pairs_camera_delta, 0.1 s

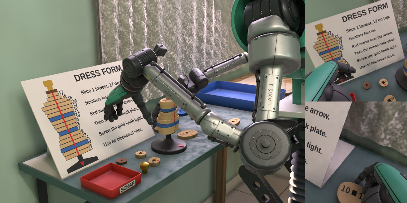R 39 91 1442, -18 98 -7, -84 -12 52, 36, tips 15 11 124, 15 81 125, 7 44 74, -10 41 66, -21 39 60. L -53 43 1046, 26 80 54, 79 15 -60, 96, tips 15 12 123, 21 -106 124, 4 -106 125, -13 -107 122, -28 -104 102. Camera 496, -2 -96 -27

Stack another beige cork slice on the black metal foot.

R: position x=+0 y=+3 z=+1 rotation rx=+0.1 ry=+0.0 rz=+0.0 grip=-5 thumb thumb_x=+0 thumb_y=+3 thumb_z=+0 index index_x=+0 index_y=-5 index_z=+0 middle middle_x=+0 middle_y=+0 middle_z=+0 ring ring_x=+0 ring_y=+0 ring_z=+0 little little_x=+0 little_y=+0 little_z=+0 | L: position x=+0 y=+0 z=+0
